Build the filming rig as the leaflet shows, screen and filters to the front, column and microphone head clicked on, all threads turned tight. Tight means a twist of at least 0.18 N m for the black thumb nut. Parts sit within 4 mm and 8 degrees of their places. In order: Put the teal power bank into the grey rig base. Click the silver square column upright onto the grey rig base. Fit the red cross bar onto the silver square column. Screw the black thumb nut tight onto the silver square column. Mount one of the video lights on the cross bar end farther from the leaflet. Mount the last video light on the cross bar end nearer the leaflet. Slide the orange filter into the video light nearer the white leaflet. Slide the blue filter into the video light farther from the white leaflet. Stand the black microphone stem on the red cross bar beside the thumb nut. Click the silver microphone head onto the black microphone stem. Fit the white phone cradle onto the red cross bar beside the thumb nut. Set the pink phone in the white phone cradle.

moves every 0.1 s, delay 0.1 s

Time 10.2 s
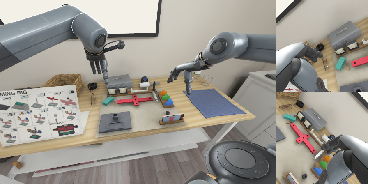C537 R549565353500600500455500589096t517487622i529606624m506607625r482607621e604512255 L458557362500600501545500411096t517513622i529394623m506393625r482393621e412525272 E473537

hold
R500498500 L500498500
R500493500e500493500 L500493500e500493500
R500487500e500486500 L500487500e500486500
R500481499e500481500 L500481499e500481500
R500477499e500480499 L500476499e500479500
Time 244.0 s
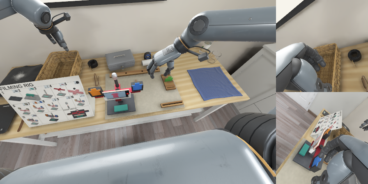C558 R526591333499600501401499489046t517516624i526578625m506578625r487540567e613517282 L398584379500600501564501423040t517482623i526425624m506425625r487460567e386528275 E490558

R502501500499498499500
R501500499
hold
hold
hold
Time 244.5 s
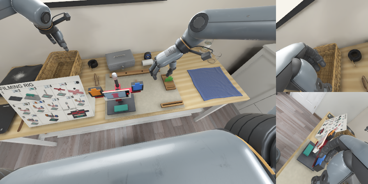C558 R528592333500600500401500484046t517516624i526578625m506578625r487540567e612517283 L398584379500600501564500423040t517482623i526425624m506425625r487460567e386528275 E490558

hold
hold
hold
hold
hold
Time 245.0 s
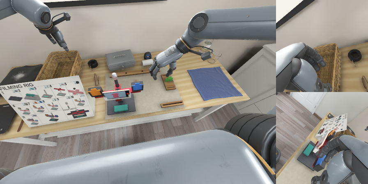C558 R528592333500600500401500484046t517516624i526578625m506578625r487540567e612517283 L398584379500600501564500423040t517482623i526425624m506425625r487460567e386528275 E490558

hold
hold
hold
hold
hold
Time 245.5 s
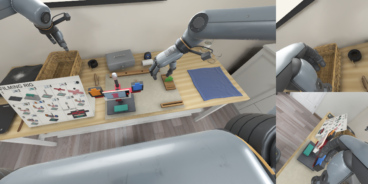C558 R528592333500600500401500484046t517516624i526578625m506578625r487540567e612517283 L398584379500600501564500423040t517482623i526425624m506425625r487460567e386528275 E490558

done
